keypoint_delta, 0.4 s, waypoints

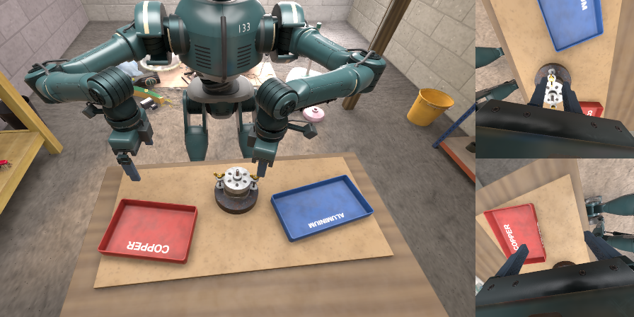R -231 462 377, -1 100 0, 2 0 100, 110. L 82 461 356, 0 100 0, -28 0 -96, 30. Base. Camera 633, 3 77 64, 100 -4 0

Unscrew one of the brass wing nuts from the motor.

R500500500500500500500500500 L487514508512500498488500502 B500500500
